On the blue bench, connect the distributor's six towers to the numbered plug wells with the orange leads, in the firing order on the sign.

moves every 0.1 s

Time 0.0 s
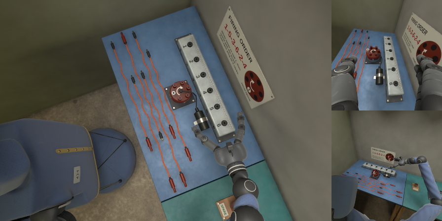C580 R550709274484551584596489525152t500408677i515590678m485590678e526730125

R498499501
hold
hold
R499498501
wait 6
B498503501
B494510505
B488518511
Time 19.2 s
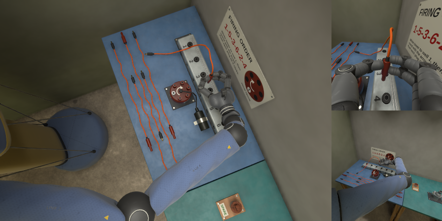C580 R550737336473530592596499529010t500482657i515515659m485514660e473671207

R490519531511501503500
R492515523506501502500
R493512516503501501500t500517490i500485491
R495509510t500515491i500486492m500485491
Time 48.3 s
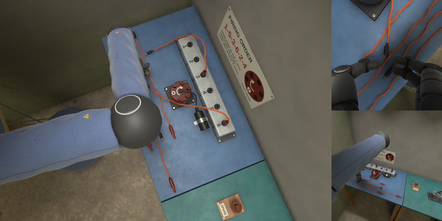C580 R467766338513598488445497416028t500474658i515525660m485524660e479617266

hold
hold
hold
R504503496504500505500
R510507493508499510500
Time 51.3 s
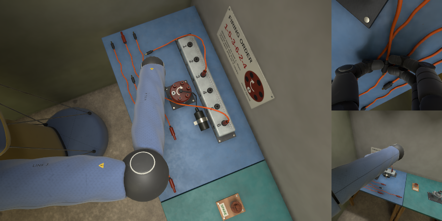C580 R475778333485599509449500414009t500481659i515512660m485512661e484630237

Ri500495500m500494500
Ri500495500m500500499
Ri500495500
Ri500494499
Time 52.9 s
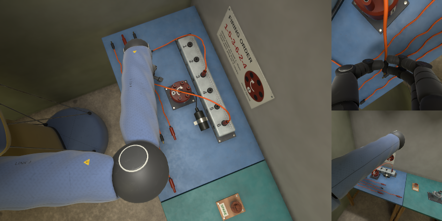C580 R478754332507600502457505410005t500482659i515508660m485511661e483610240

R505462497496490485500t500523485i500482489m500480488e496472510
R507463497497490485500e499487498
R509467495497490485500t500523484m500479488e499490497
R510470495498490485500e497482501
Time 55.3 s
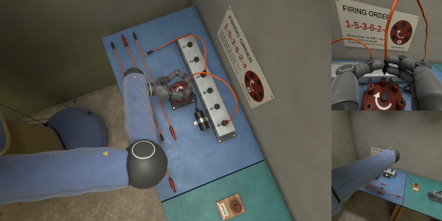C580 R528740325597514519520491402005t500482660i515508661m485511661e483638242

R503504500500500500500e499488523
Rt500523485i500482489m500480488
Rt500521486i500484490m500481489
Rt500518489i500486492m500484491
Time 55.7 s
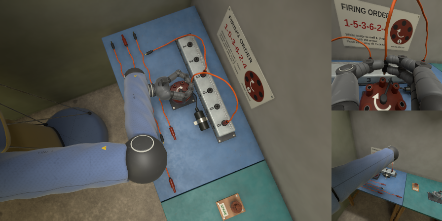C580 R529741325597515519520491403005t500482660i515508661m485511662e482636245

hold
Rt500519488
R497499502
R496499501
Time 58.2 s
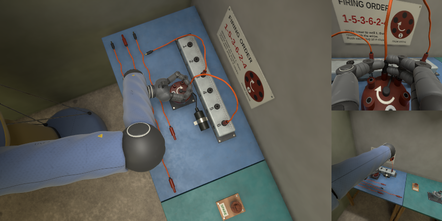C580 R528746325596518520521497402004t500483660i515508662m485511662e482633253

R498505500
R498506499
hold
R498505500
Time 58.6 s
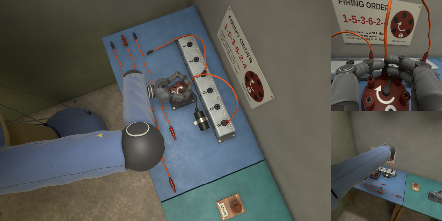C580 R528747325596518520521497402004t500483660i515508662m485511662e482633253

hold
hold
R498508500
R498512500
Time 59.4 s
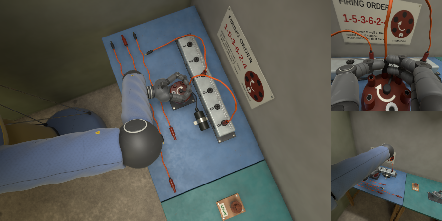C580 R528748325597516520521498402005t500483660i515508660m485512662e481635255

R499521500
R499519500
R499515500
R499510500
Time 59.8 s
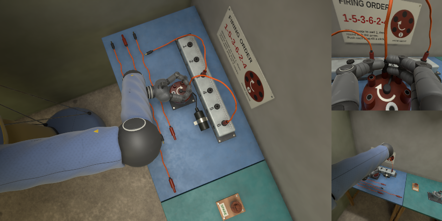C580 R528748325596517520521498402005t500483660i515508660m485512662e481634256

R499509500
hold
hold
hold
R498514501
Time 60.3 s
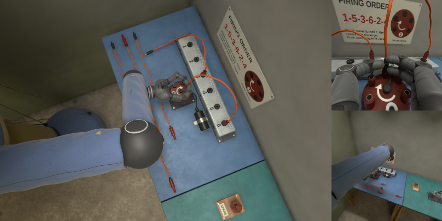C580 R528748325596517520521498402005t500483660i515508660m485512662e481634255

R498518501
R498523501
R497527501
R501500502500500500500
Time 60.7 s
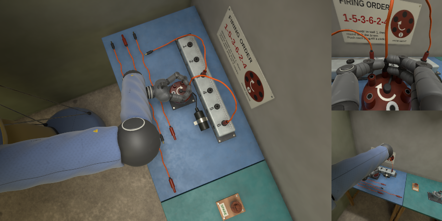C580 R527748325597517520520497402005t500483660i515509661m485512663e481635257

R502502501
hold
hold
hold
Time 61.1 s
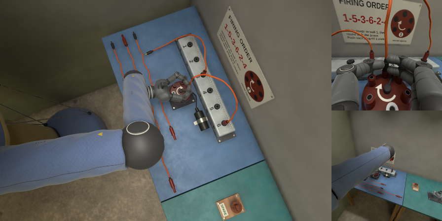C580 R528748325596517520521498402005t500483660i515509660m485512662e481635254

hold
R501506502
R501510502
R501514502
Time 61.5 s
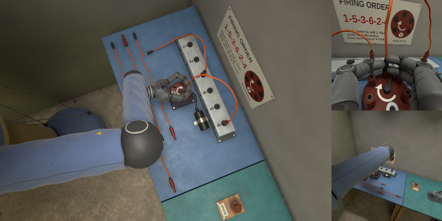C580 R528748325597516520521498402005t500483660i515509660m485512662e481635255

R501518502
R501522502
R501526501
R501529501
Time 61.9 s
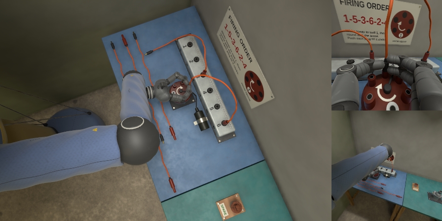C580 R528749325597515520521498402005t500483659i515509660m485512662e481635257

R502502502500500500500
hold
hold
hold
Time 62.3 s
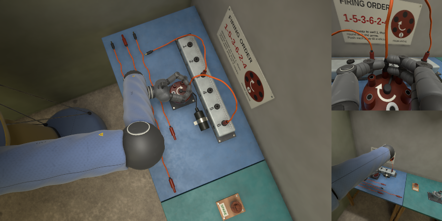C580 R528748325597516521521497402005t500484659i515509660m485512662e481636254

R502503503
R502502503
hold
Rt500520486i500483490m500480488
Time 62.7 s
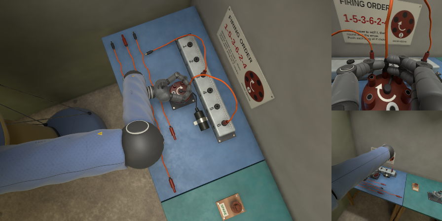C580 R528748325597516520521497402005t500484659i515509660m485512662e481636254

Rt500509493i500495495m500492493
Rt500495500i500510499m500507498
Rt500491499i500515500m500512498
R500502501t500489501i500516501m500513500
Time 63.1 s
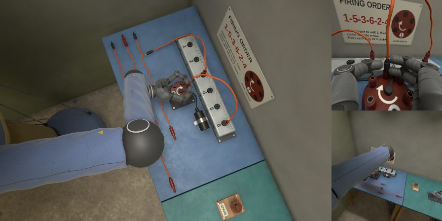C580 R529749326597516520521497402018t500478658i515520659m485517658e481636255

Ri500510501m500513501
Rt500498500i500503500m500512502
Rm500509502
R494500498i500499500m500507503
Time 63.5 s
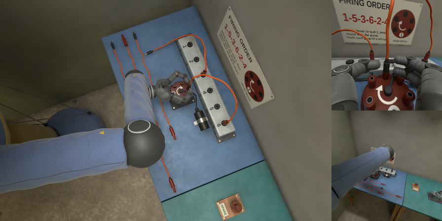C580 R529749325597516520521497402031t500474658i515525660m485528659e481636255

R489499498
R483496498m500499501
R477494496500500500500m500496499
R472491495m500495499
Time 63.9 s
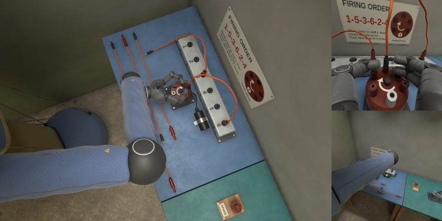C580 R521747324597516520520497402030t500474658i515525660m485528661e482644243

R467488494m500496499
R466484495499497502500
R468482497496493507500
R470481503494492512500
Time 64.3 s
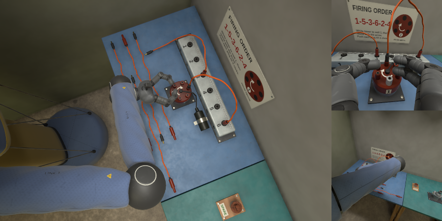C580 R508741322594525525527495404029t500474658i515525660m485525660e482648228

R471483510493493514500e507449512
R471486519494495515500e506458513
R473489526495497517500e502480509
R473493530496499518500e503485519
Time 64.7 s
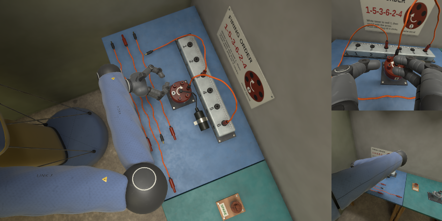C580 R497737330583548528534495406029t500474658i515525660m485525660e483638228

R473493535498500518500e503478530
R476493537498501518500e501472530
R477498536498502518500e501471529
R479499536500502517500e498473524
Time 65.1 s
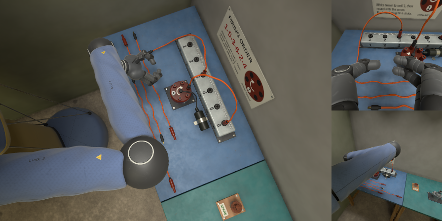C580 R487737346568569525532503405029t500474658i515525660m485525660e483627244

R479504536500502518500e500489516
R480508536500501518500e499503510
R481513538499500518500e499512511
R482519537497497518500e499517511
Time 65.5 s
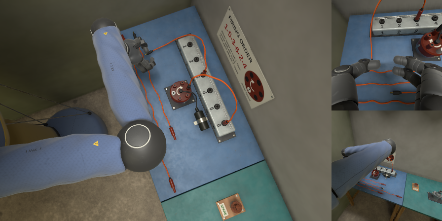C580 R478742362548584523529509405029t500474658i515525660m485525660e482625253

R483525533496494517500
R485529528494492515500
R490528523493490512500
R492528517491489509500
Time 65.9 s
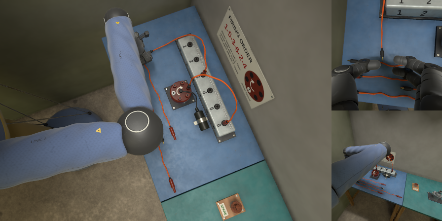C580 R473755374527595518539506408029t500474658i515525660m485525660e480633262

R495526512490489507500
R495523509491490506500
R496520506493492504500
R497513504495495501500
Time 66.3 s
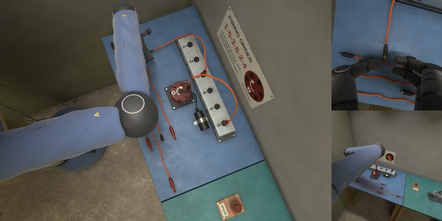C580 R471766377518598508552498414029t500474658i515525660m485525660e477637273

R498505502498498500500
R499500500
hold
hold
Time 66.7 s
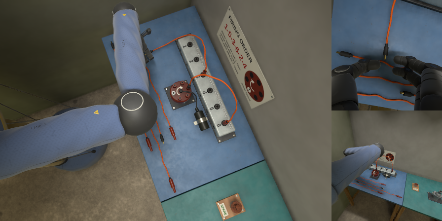C580 R471766377518598508552497415029t500474658i515525660m485525660e476638274

hold
hold
R500499499
hold
hold
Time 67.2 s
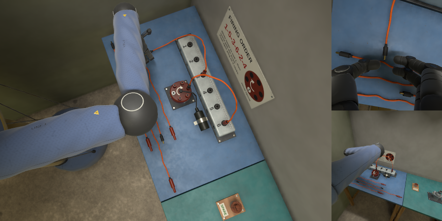C580 R471767377518598508552497415029t500474658i515525660m485525660e476638274

R507506506497498505500
R515512512495496510500
R518515515494495512500
R517514514495495511500
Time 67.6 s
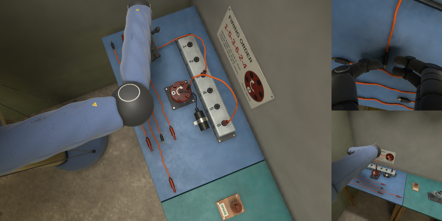C580 R478772382503600501558499418029t500474658i515525660m485525660e473641281

R509512508497497506500
R501510501
R498509499
R499508499
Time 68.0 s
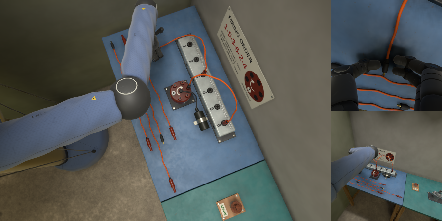C580 R479777382499600499559500419029t500474658i515525660m485525660e471645285

R499506500500500500500
R498504501
hold
R498501501m500499500
Rt500502499i500498500m500498500
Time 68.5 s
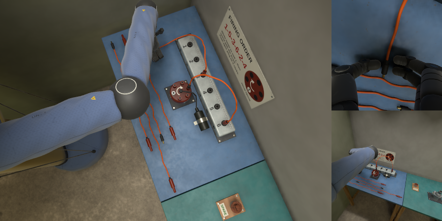C580 R479779382499600499559500419028t500474658i515525659m485524659e471646286

Rt500504498i500496499m500496499
Rt500506497i500494498m500495498
Rt500512495i500490496m500490496
Rt500517492i500485494m500485494
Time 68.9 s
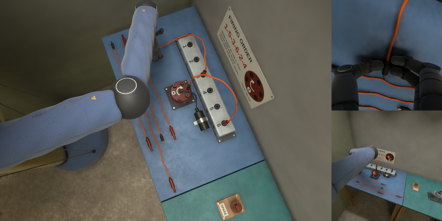C580 R479779382499600499559500419010t500484654i515517656m485517657e470646286

Rt500515493i500487495m500486495
Rt500513494i500488496m500487495
Rt500514493i500488496m500487495
R499498500t500515492i500487495m500486495
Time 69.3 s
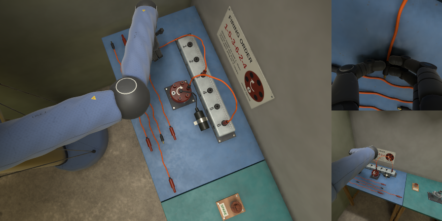C580 R479779383499600499559500419006t500486655i515513657m485515657e471646286

R499492500t500516491i500486494m500485494
R499485500t500517490i500486493m500484493
R499476498502498498500t500517490i500486493
R499470496505497496500t500514493i500489495m500487495
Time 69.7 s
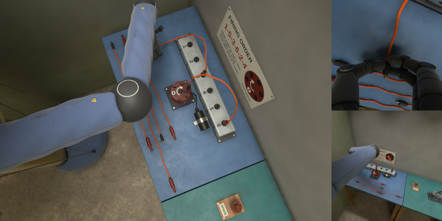C580 R479772382501600502561500420005t500486657i515513659m485514659e472642283

R500465493509496493500
R501460491512495490500t500513493
R502457487513495489500t500516491i500487493m500485493
R503455484513497488500t500518489i500485492m500483491
